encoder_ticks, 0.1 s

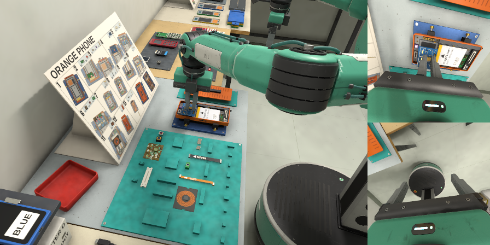R joints 91 36 -79 124 97 -99 88, 440 -106 959, 0 0 -100, 0 -100 0, 110. L joints 104 45 -114 95 99 -75 -34, 624 268 859, 0 0 -100, -99 -16 0, 10. Torso joints 537. Base. Camera 423 982 1406, 23 -73 -64, -94 -34 6
3089,2458,1144,3455,3155,922,3053,110,3230,2555,752,3128,3172,1193,1664,10,537,0,0,2048

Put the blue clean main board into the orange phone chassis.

3089,2458,1144,3456,3155,923,3053,110,3222,2543,756,3126,3169,1199,1675,0,537,0,0,2048
